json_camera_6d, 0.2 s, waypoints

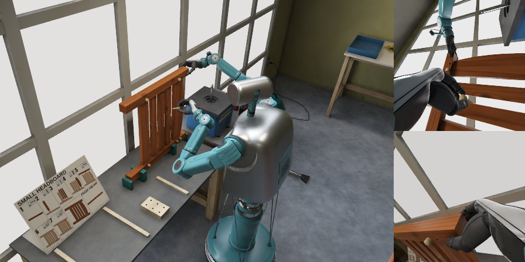R -82 -359 2067, -52 72 -46, -85 -35 40, 38, tips 16 18 124, 22 71 126, 4 71 125. L -100 -133 1951, -88 6 47, -10 95 -30, 9, tips 15 -35 123, 21 -59 126, 4 -57 124. Base. Camera 1474, 6 -81 -59
{"right": {"position": [-0.082, -0.359, 2.067], "rotation": [-0.127, -0.596, -0.793, -0.846, -0.351, 0.400], "gripper": 0.038, "thumb": [0.016, 0.018, 0.124], "index": [0.022, 0.071, 0.126], "middle": [0.004, 0.071, 0.125]}, "left": {"position": [-0.100, -0.133, 1.951], "rotation": [0.466, 0.316, 0.826, -0.103, 0.947, -0.305], "gripper": 0.009, "thumb": [0.015, -0.035, 0.123], "index": [0.021, -0.059, 0.126], "middle": [0.004, -0.057, 0.124]}, "base": [0.000, 0.000, 0.000]}

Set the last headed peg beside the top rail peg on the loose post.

{"right": {"position": [-0.082, -0.359, 2.067], "rotation": [-0.128, -0.596, -0.793, -0.847, -0.351, 0.400], "gripper": 0.024, "thumb": [0.019, 0.056, 0.111], "index": [0.020, 0.047, 0.118], "middle": [0.004, 0.055, 0.119]}, "left": {"position": [-0.073, -0.183, 1.963], "rotation": [0.398, 0.375, 0.837, -0.233, 0.924, -0.303], "gripper": 0.000, "thumb": [0.020, -0.059, 0.113], "index": [0.020, -0.037, 0.116], "middle": [0.005, -0.052, 0.122]}, "base": [0.000, 0.000, 0.000]}
